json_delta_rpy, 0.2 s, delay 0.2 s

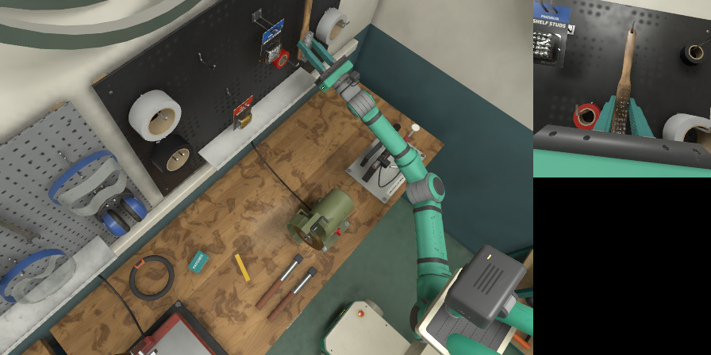R 925 -341 610, 95 0 31, 0 -100 0, 29. Camera 435 400 1474, 26 -32 -91, -72 -69 4

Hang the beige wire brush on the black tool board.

{"arm": {"position": {"x": 0.8, "y": 0.0, "z": 0.0}, "grip": 0.41}}
